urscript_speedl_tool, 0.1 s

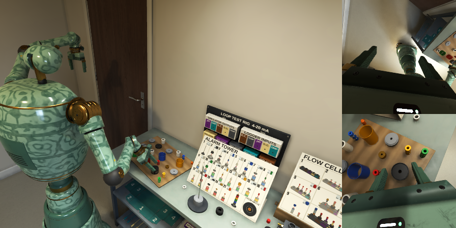R -64 882 985, 66 75 -8, -11 -1 -99, 64. L -650 436 1467, 0 100 0, 92 0 -40, 110. Base. Camera 943, 2 46 89, 100 -4 0

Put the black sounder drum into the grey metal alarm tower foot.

speedl(in_tool([-0.039, -0.001, 0.048, 0.00, 0.00, 0.00]), a=5) # right
rq_move(108) # right
speedl(in_tool([0.000, 0.000, 0.000, 0.00, 0.00, 0.00]), a=5) # left
rq_move(0) # left
set_base([0.000, 0.000, 0.00])
